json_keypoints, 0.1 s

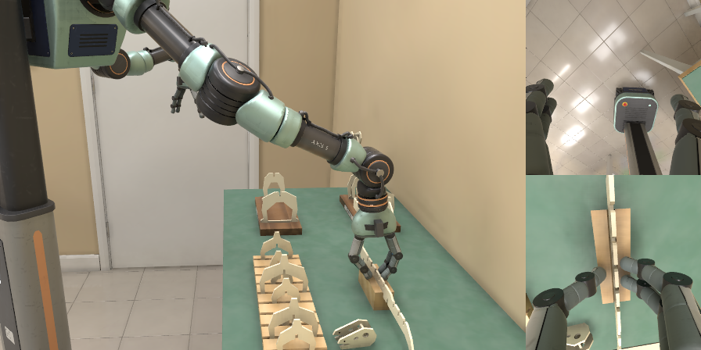R 322 -713 61, 9 -8 -99, 70 -71 12, 15, tips 0 -17 146, 12 16 147, -12 15 146. L 642 252 242, 0 0 -100, 0 -100 0, 126, tips 0 75 145, 12 -74 147, -12 -74 147. Base. Camera -532 -1129 568, 72 62 -30, 65 -76 1
{"right": {"points": [311.7, -702.7, 180.4, 309.8, -700.3, 59.1, 334.2, -725.0, 63.3], "thumb": [0.0, -16.7, 145.7], "index": [11.5, 15.5, 146.7], "middle": [-11.5, 15.4, 146.5]}, "left": {"points": [642.6, 251.8, 362.0, 642.4, 178.9, 241.9, 642.3, 325.0, 242.1], "thumb": [0.0, 75.1, 145.4], "index": [11.5, -74.1, 146.5], "middle": [-11.5, -74.1, 146.5]}, "base": [0.0, 0.0, 0.000]}

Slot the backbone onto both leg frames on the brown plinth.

{"right": {"points": [312.9, -702.8, 180.7, 311.6, -701.4, 59.6, 334.5, -724.5, 63.6], "thumb": [0.0, -13.7, 145.7], "index": [11.5, 13.1, 146.7], "middle": [-11.5, 12.9, 146.4]}, "left": {"points": [642.7, 251.6, 361.8, 642.6, 178.7, 241.6, 642.5, 324.8, 241.9]}}
